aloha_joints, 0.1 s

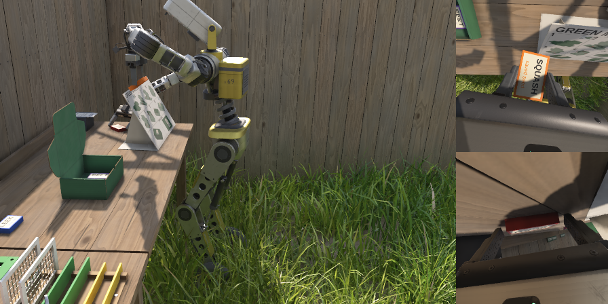R joints 65 29 -94 56 -37 41 -87, 569 -74 799, 19 78 -59, -97 24 0, 110. L joints 145 58 -117 125 124 -92 61, 310 221 1111, 0 0 -100, 0 -100 0, 48. Torso joints 409. Base. Camera -494 1942 1483, 21 -91 -35, -97 -23 2
[2.524, 1.010, -2.042, 2.187, 2.163, -1.607, 1.069, 0.44, 1.142, 0.510, -1.646, 0.984, -0.645, 0.707, -1.524, 1.00, 0.409, 0.000, 0.000, 0.000]

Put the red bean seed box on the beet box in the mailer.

[2.524, 1.010, -2.042, 2.187, 2.164, -1.608, 1.068, 0.41, 1.142, 0.510, -1.647, 0.985, -0.646, 0.706, -1.524, 1.00, 0.409, 0.000, 0.000, 0.000]
